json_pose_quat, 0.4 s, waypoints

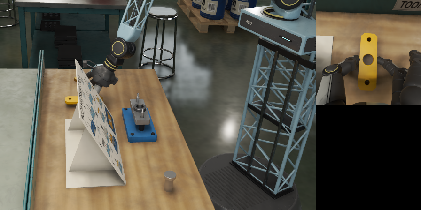R 817 -297 31, 47 -24 -85, -43 -90 2, 43, tips 0 -35 176, 30 114 165, 0 32 178, -30 110 169. Camera 1528 1165 928, -52 -70 -49, -83 56 9
{"arm": {"position": [0.817, -0.297, 0.031], "rotation": [0.069, 0.939, -0.210, 0.266], "gripper": 0.043, "thumb": [0.000, -0.035, 0.176], "index": [0.030, 0.114, 0.165], "middle": [0.000, 0.032, 0.178], "ring": [-0.030, 0.110, 0.169]}}

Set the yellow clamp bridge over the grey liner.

{"arm": {"position": [0.780, -0.268, 0.089], "rotation": [0.036, 0.957, -0.088, 0.275], "gripper": 0.029, "thumb": [0.000, -0.010, 0.168], "index": [0.030, 0.101, 0.173], "middle": [0.000, -0.006, 0.162], "ring": [-0.030, 0.109, 0.169]}}
